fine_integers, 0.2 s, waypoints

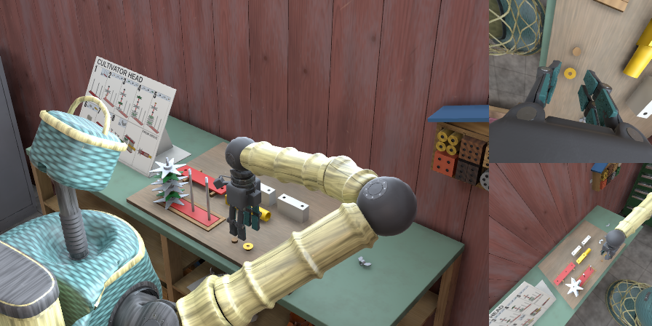R 522 -83 89, 0 0 -100, 100 -9 0, 44. Camera -588 -949 1194, 67 52 -54, 60 -80 -3
52189,-8345,8879,-23147,-21175,19,4350

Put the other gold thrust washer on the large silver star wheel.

51997,-9280,7358,-23170,-21202,76,4349
